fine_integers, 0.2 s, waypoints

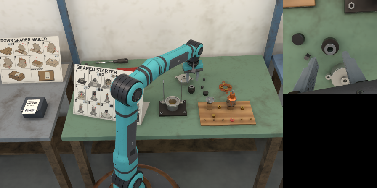R 388 -535 107, 0 0 -100, 19 98 0, 45. Base. Camera -941 152 1391, 71 -19 -68, -33 -94 -7
38777,-53540,10726,2994,31254,50,4548,0,0,0

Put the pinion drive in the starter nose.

38821,-53388,6114,3028,31257,70,4548,0,-1,0
